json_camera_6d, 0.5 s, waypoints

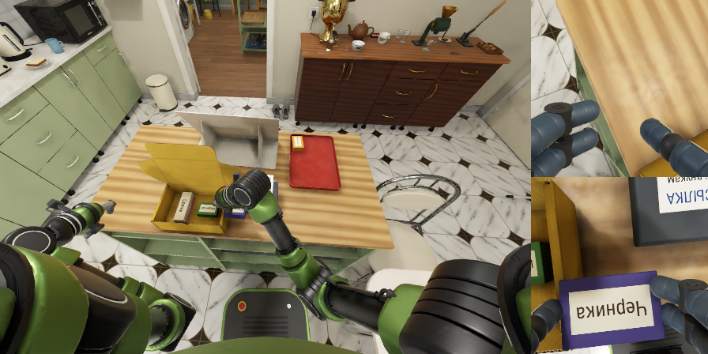R -100 108 683, 2 38 92, 100 6 -5, 66, tips 0 -50 145, 12 31 146, -12 36 147. L -510 128 611, -34 17 93, 54 -77 34, 29, tips 0 24 146, 12 -23 146, -12 -23 147. Base. Head 0 54. Camera 745, 0 -58 -81
{"right": {"position": [-0.100, 0.108, 0.683], "rotation": [0.071, -0.923, 0.379, 0.997, 0.057, -0.046], "gripper": 0.066, "thumb": [0.000, -0.050, 0.145], "index": [0.012, 0.031, 0.146], "middle": [-0.012, 0.036, 0.147]}, "left": {"position": [-0.510, 0.128, 0.611], "rotation": [-0.771, -0.616, -0.163, 0.542, -0.768, 0.341], "gripper": 0.029, "thumb": [0.000, 0.024, 0.146], "index": [0.012, -0.023, 0.146], "middle": [-0.012, -0.023, 0.147]}, "base": [0.000, 0.000, 0.000], "head": [0.001, 0.949]}

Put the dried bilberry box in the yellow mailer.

{"right": {"position": [-0.213, 0.081, 0.717], "rotation": [0.066, -0.924, 0.378, 0.998, 0.057, -0.036], "gripper": 0.052, "thumb": [0.000, -0.035, 0.145], "index": [0.012, 0.023, 0.145], "middle": [-0.012, 0.020, 0.144]}, "left": {"position": [-0.510, 0.128, 0.612], "rotation": [-0.771, -0.616, -0.163, 0.542, -0.768, 0.340], "gripper": 0.029, "thumb": [0.000, 0.024, 0.146], "index": [0.012, -0.022, 0.146], "middle": [-0.012, -0.023, 0.147]}, "base": [0.000, 0.000, 0.000], "head": [0.001, 0.949]}
